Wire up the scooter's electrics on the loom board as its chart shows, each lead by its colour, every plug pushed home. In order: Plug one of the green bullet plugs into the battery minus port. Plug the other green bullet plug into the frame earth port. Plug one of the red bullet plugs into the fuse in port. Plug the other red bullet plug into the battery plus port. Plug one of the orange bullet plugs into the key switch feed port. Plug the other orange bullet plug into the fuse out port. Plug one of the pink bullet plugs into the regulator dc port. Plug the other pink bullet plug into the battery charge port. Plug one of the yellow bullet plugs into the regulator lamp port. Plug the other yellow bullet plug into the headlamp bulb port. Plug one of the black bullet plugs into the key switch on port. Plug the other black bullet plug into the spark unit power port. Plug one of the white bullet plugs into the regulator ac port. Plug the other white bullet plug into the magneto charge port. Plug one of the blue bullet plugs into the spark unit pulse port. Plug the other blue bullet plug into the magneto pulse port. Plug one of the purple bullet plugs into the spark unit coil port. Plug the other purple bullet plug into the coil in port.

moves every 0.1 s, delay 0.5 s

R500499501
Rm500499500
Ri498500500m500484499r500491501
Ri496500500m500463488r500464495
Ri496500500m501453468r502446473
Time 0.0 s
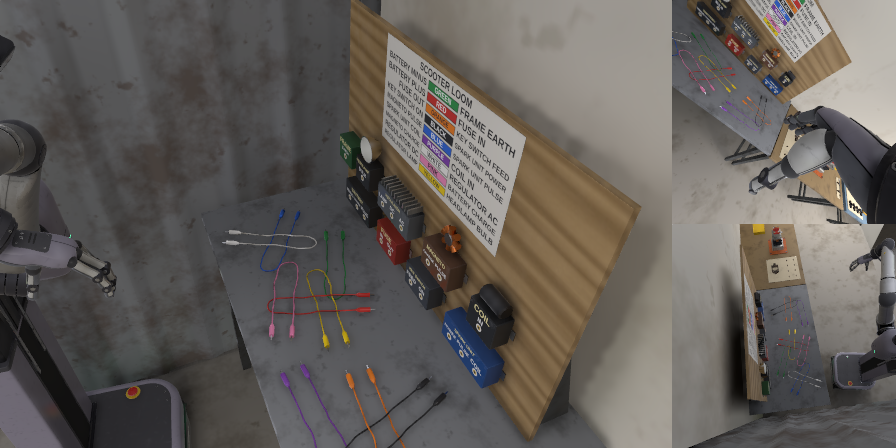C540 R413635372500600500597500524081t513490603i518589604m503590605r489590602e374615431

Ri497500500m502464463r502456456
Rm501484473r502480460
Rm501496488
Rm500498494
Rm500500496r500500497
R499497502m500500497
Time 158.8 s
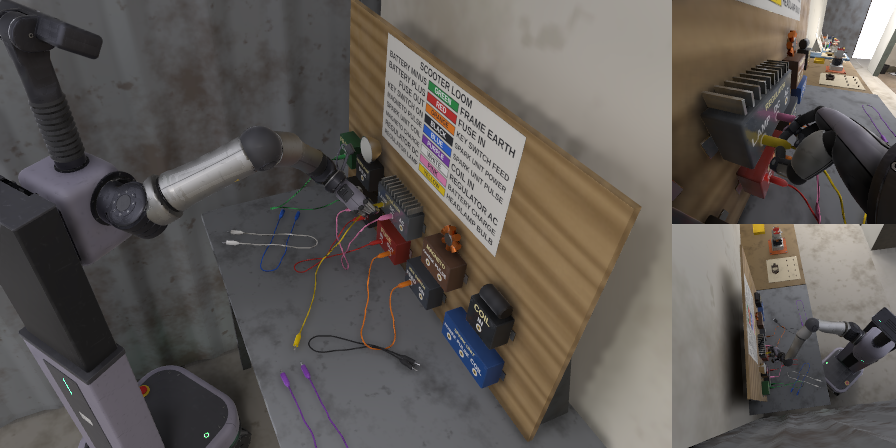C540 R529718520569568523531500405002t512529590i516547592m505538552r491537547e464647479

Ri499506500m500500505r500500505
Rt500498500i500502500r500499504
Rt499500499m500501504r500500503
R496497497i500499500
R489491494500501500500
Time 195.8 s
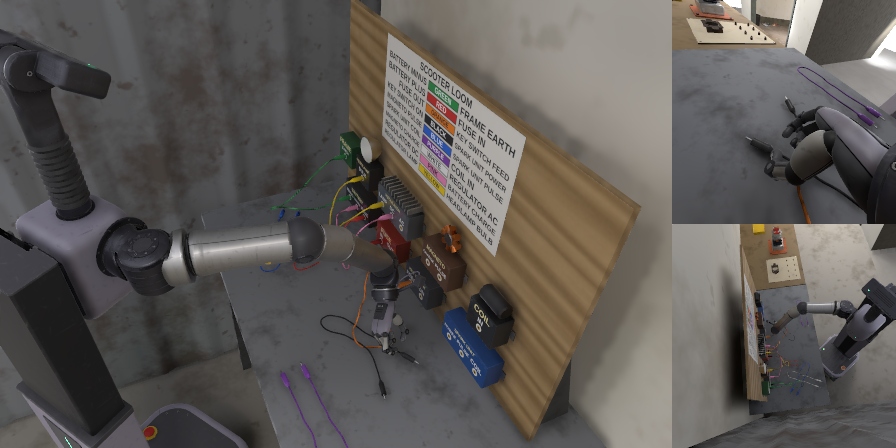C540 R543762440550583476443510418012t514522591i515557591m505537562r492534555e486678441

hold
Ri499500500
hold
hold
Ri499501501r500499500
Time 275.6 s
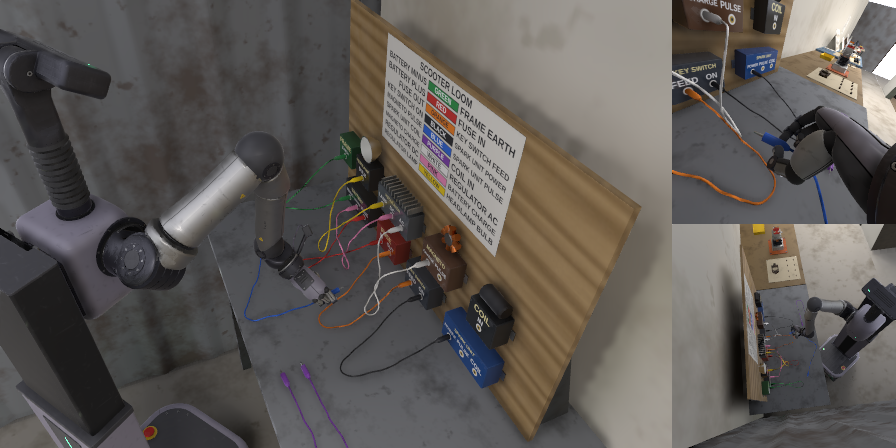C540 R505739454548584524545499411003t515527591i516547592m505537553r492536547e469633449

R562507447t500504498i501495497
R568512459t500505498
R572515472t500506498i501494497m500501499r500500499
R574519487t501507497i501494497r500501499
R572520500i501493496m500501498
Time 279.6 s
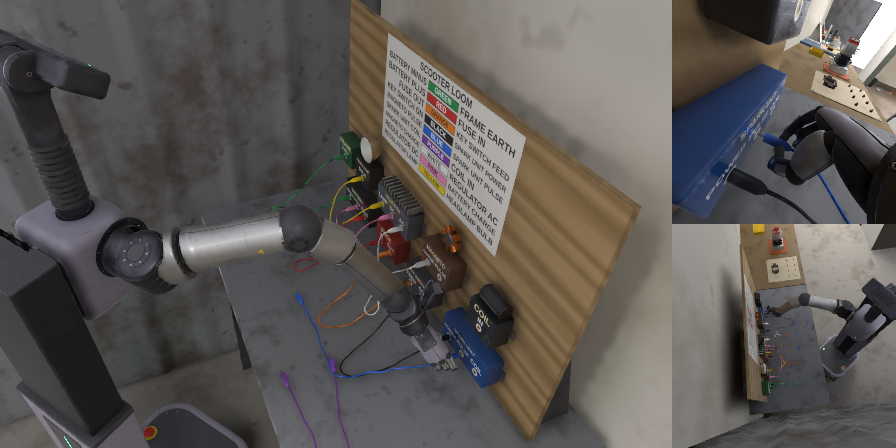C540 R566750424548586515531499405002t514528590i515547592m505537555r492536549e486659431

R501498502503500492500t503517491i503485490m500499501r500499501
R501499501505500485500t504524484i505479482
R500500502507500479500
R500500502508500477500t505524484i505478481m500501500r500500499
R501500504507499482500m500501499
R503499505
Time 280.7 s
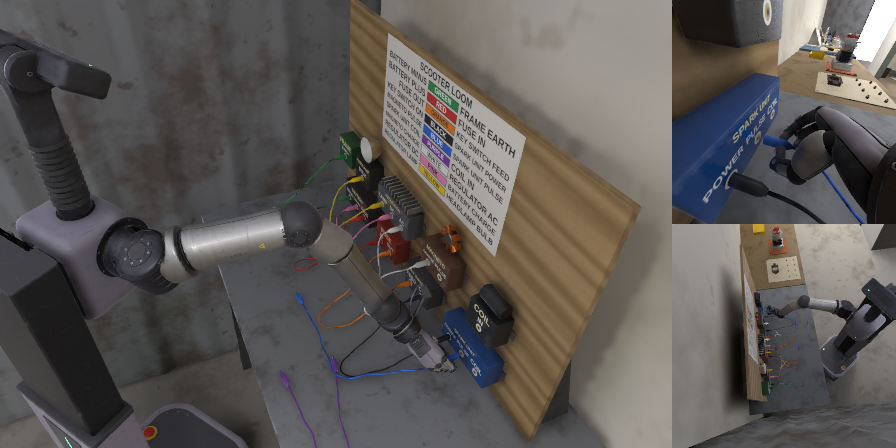C540 R567750424568570522531500405001t512529590i515547592m505538553r492536547e486661435

R510498511
R511498511
R511498512
R510499511
hold
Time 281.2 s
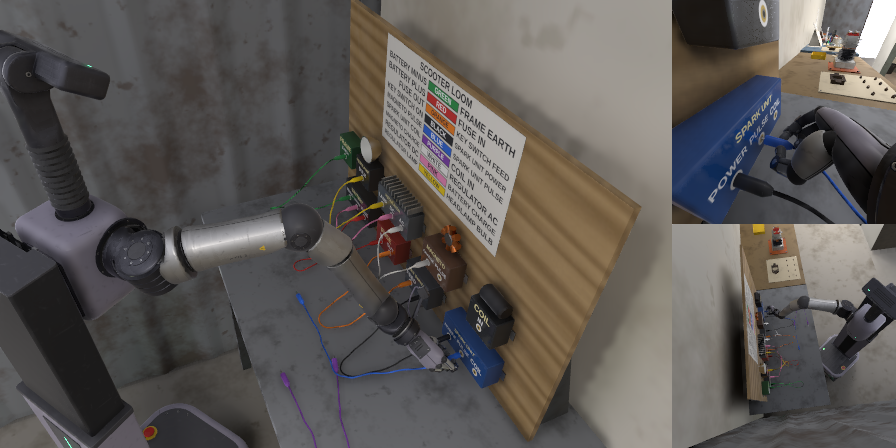C540 R568750425569568522531500405001t512530590i515547592m505538553r492536547e486662436

hold
hold
R504499505
R500499501
R498499500
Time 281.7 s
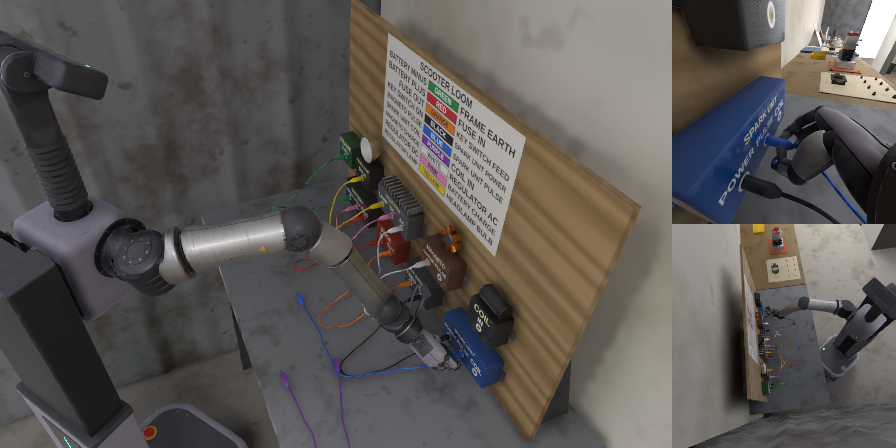C540 R569750426570568522530499405000t511530589i515548592m505538553r492536547e486664437

R498499499
hold
hold
hold
Rt506522485i506477481r499501500
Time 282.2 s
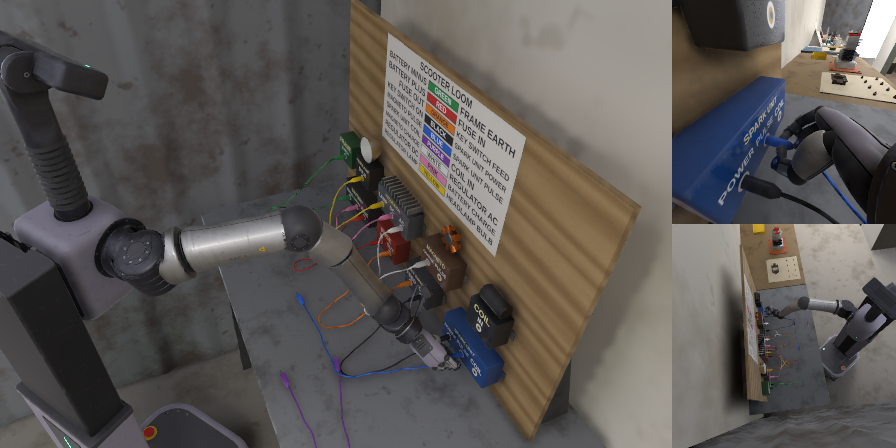C540 R569750426570568522531500405000t511530590i515548593m505538553r492536547e486663436

Rt505519489i505480486m500500499r499501499
Rt504514493i504484490m500500498
Rt504512494i503486492m500500499
R499499500
Rm500500501r500500501
Rt503511495i502488493m500500502
Rt502505497i501497496m500499505r501499504
Rt501497500i499506499m500500506r501497507
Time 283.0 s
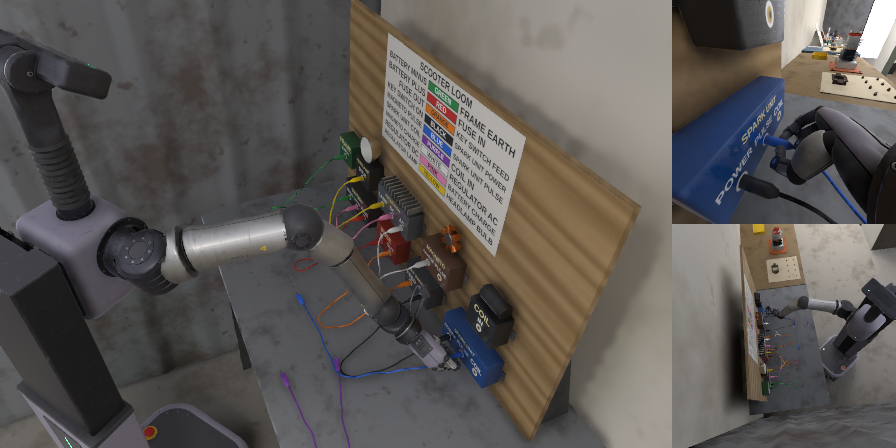C540 R569750425570568523531499405001t513529590i515547593m505538552r491537546e486662436

Rt501494501i498510499m500499508r500498506
Rt501493501i498510499m500499506r500499506
Ri499506500m500499505r500500506
Rt500498500i499502500m500500504
Ri500499500r500500504
R496497499i500499500m500501503
R490492498r500500501
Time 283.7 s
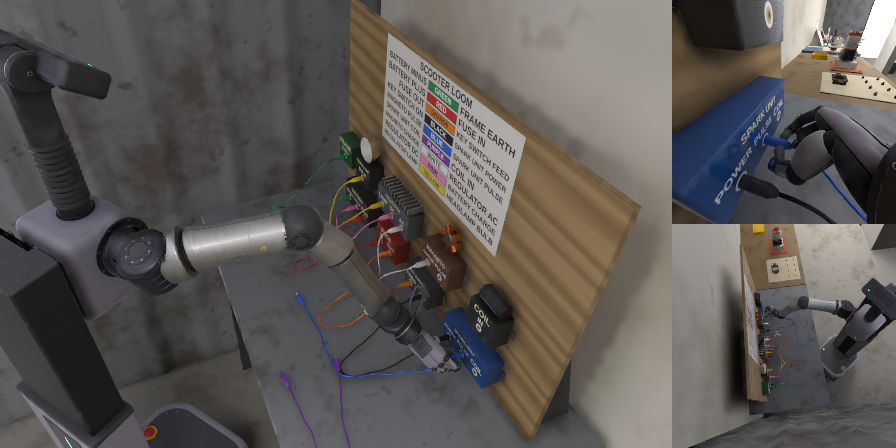C540 R569750426570568523531500405008t514525591i515554592m505537559r492534552e486662436

R480486499500497500500
R466480501499491501500r500500499
R454478507499484501500m500500499r500500498
R446479513498477502500
R442483519498473502500r500500498
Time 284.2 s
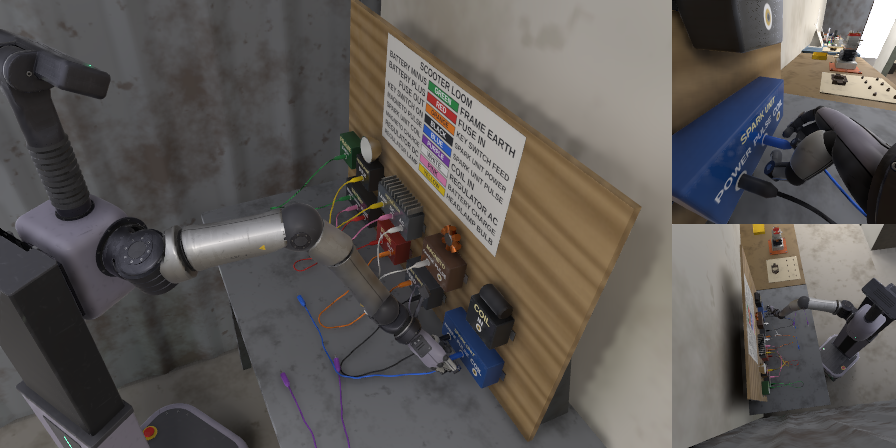C540 R568749425570568523531499405013t514522591i514557591m505536563r492534558e486661435

R440488524498470502500m500500499
R439492529498468502500
R438495533497466502500
R438498536497465502500
R439500538496464502500
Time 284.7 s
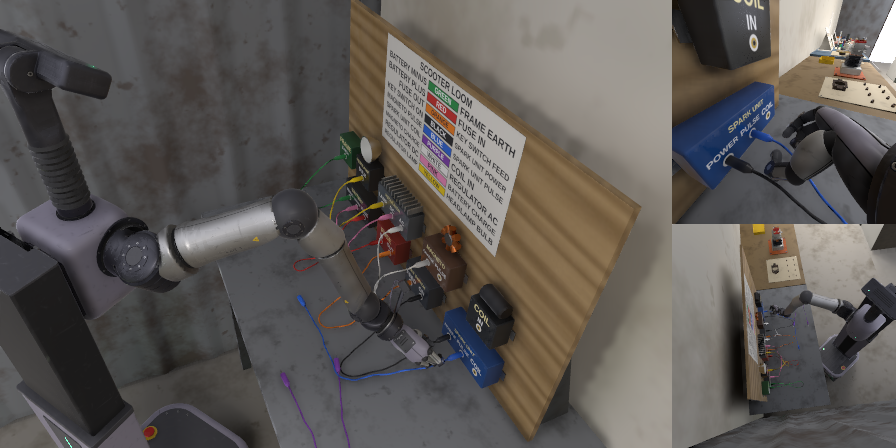C540 R554742427564570532547498412013t514522591i514557591m505537563r492534556e482646429

R440503539496463501500
R441505540496463501500
R442508541496463500500
R443510542496463500500
R444512542496463500500
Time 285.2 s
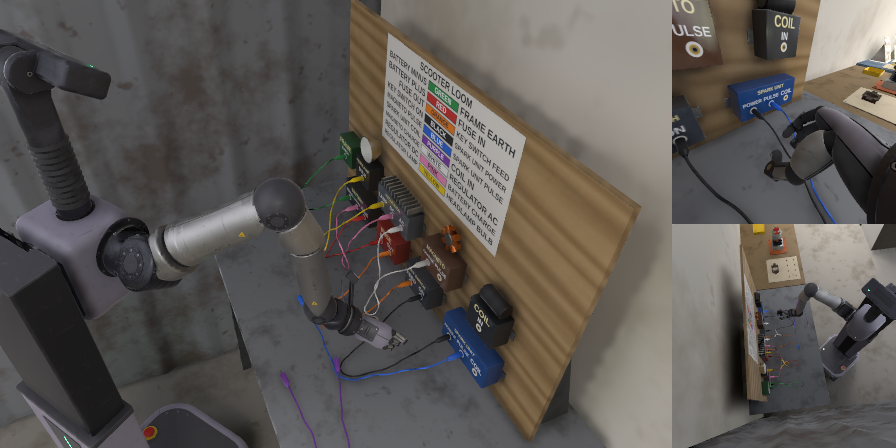C540 R531740439544573553579497439013t514522591i514557591m505537562r492534555e478638424

R446515542496462499500e508514508
R448518542496462499500
R450522542497462498500
R457525538497465498500
R466527532498470498500
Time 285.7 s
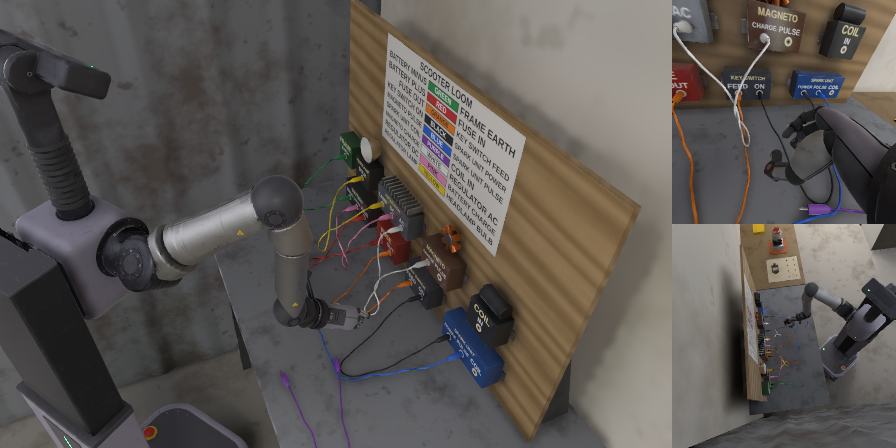C540 R508743455515577562598495483013t514522591i514557591m505537562r492534555e479640426

R477524522498479499500
R486516513499487499500
hold
hold
hold
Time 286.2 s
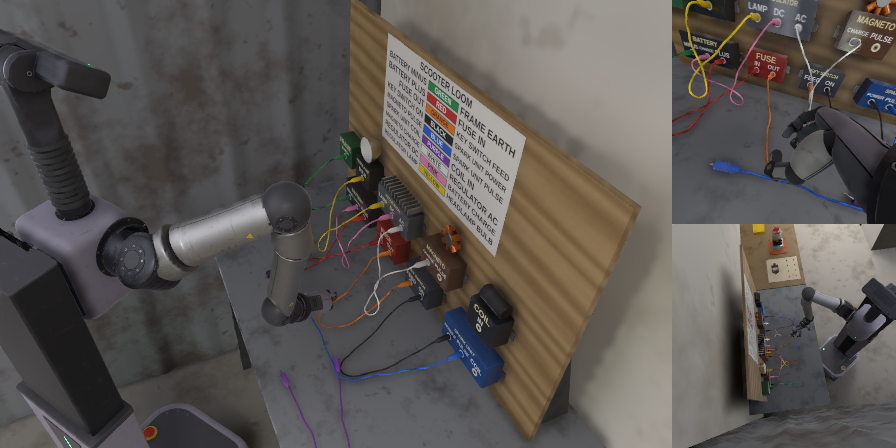C540 R488751470486580559595493532013t514522591i514557591m505537562r492534555e482648431

hold
R496510509500500501500
R492520517
R490527520
R492527517
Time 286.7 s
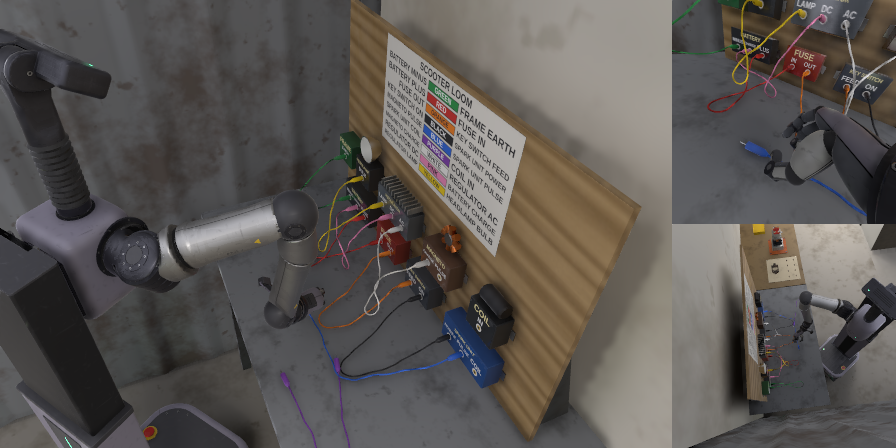C540 R483756475479581555589492546013t514522591i514557591m505537562r492534555e484652432

R495521511
R497515506
hold
R499504501
hold
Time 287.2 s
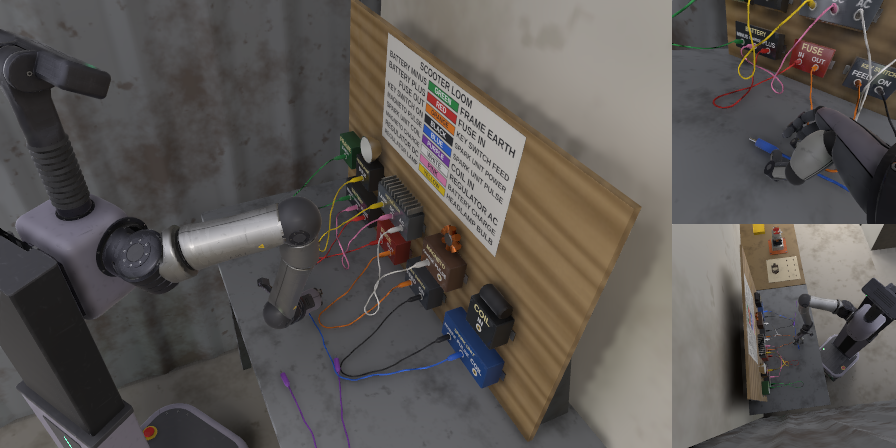C540 R481763479478581555589493546013t514522591i514557591m505537562r492534555e485659435

hold
hold
Rt500504500i501496500
Ri501495500
hold
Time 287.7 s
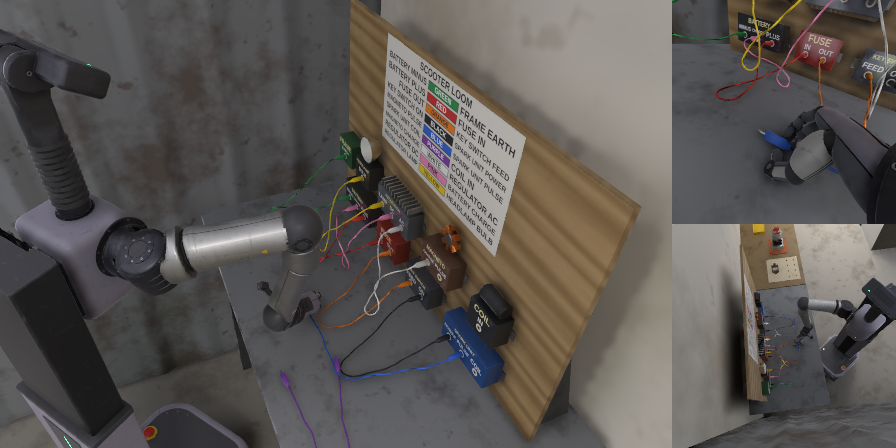C540 R481767481478580555589493546012t515522590i514557591m505537562r492534555e486663437

Rt499503500i500495500
Ri500495500
Ri500495500
Rt499502501i501495500
Rt499499500i500499499
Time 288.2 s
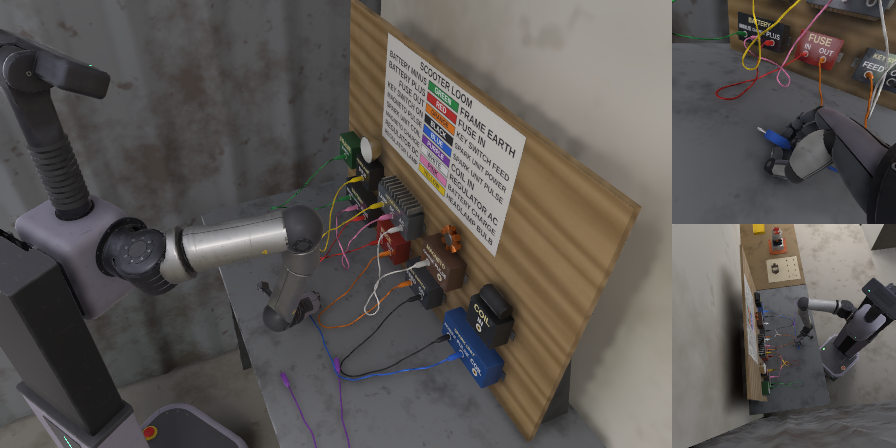C540 R481767481478580555589493546007t516525590i515553592m505537562r492534555e486664437

Rt500502499i501496498m500500499r500500499
Rt500505498i501493497m500500497r500500497
R499499500t499507498i501493497
R500491499m500500497
R502480498i501493497m500500497r500500498
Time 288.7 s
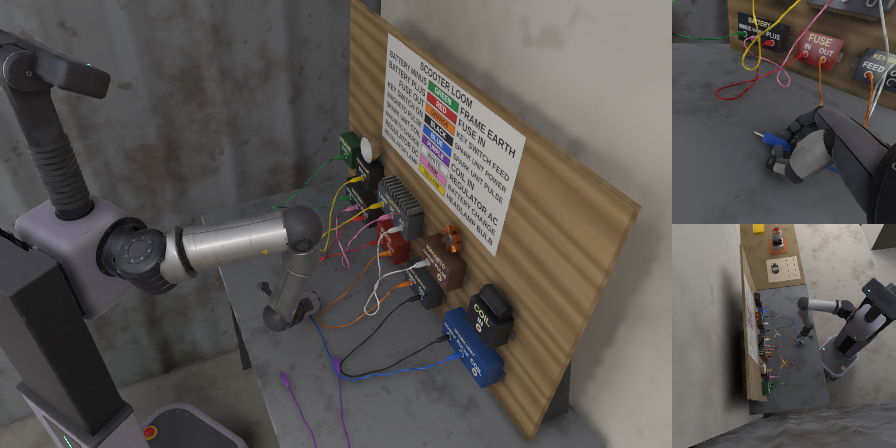C540 R481767481478580555589493546003t516527590i515548592m505536562r492534555e486664437

R509461493t500505498i501495497r500500498
R516446486500501500500t501503499i501497498m500500497r500500498
R526438477500506500500r500501498
R534437471501512501500i501496498
R538443467505521503500t500504498m500501499
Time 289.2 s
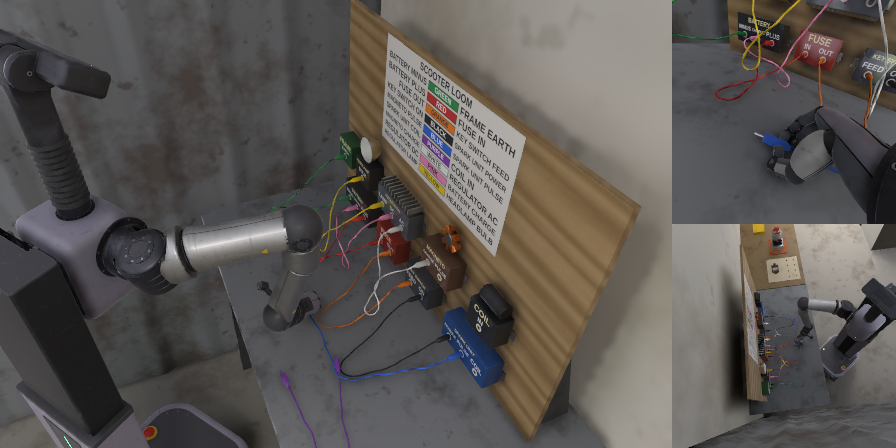C540 R481765481478581555589493546002t514527590i515547592m505537558r492534552e486662436

R540450467509528504500t500505498i500495497r500501499
R539458468514533504500t500506498i501494497m500501498r500501498
R538465470518535504500i501493497e488484481
R536470472520536502500t501507497e493492489
R536474474520536500500i501493496m500500499e496497486
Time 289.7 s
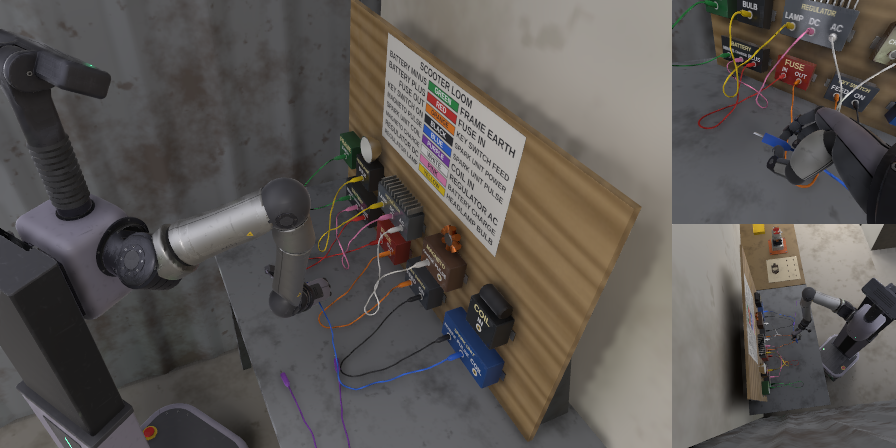C540 R491744473482580558593494537002t515527590i516547592m505537555r492535549e479639428

R536476476516536499500t501506497i501494496e496497486
R535478478511537499500t501507497i502493496
R534480481504536500500t500506498i501494497r500501499
R532482485498534502500t500507497
R530484488493531504500
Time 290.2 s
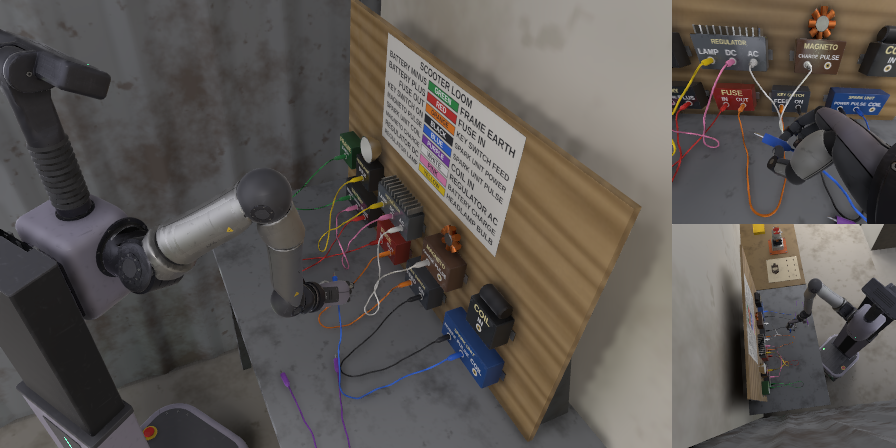C540 R507730462509565576600496492002t515527590i515547592m505538553r492536548e474632420

R528486491491528507500t501507497i501493496
R526488492490526509500
R525489494489525511500i501494497
R524490495490524511500t501506498
R523491498491522511500
